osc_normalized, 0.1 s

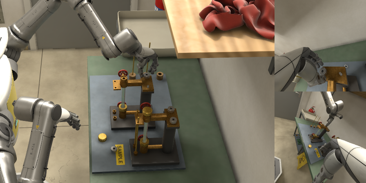R 313 -261 297, 0 0 -100, 79 61 0, 104, tips 9 -10 133, 25 112 135, 7 113 135, -11 113 131. L 685 74 265, 0 -2 -100, -86 -51 1, 33, tips 15 -26 134, 25 -75 135, 7 -76 135, -11 -44 71. Base. Camera 385 -1308 1472, 14 72 -68, 99 -14 5

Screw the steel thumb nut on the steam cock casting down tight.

[0.001, -0.002, -0.001, 0.000, 0.000, 0.000, -1.00, 0.000, 0.000, 0.000, 0.000, 0.000, 0.000, 0.000, 0.000, 0.000, 0.000, 0.000, 0.000, -0.003, 0.000, 0.000, 0.001, 0.002, 0.286, 0.36, 0.000, 0.000, 0.000, 0.000, 0.000, 0.000, 0.000, 0.000, 0.000, 0.000, 0.000, 0.000, 0.000, 0.000, 0.000]
